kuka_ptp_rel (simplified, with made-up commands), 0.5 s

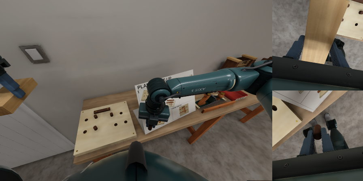R joints 94 30 -99 125 -91 82 -77, 325 -67 162, 0 0 -100, -14 -99 0, 17. L joints 158 82 -123 119 -65 116 -123, 298 376 373, 0 0 -100, 30 -95 0, 57. Torso joints 478. Base. Head 0 41. Camera 114 0 554, 75 0 -66, 0 -100 0

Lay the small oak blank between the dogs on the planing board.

R: PTP_REL {A1 -3.08, A2 -20.41, A3 -0.18, A4 -20.89, A5 0.03, A6 -1.32, A7 0.29}
R: GRIP(0.1)
L: GRIP(47.4)
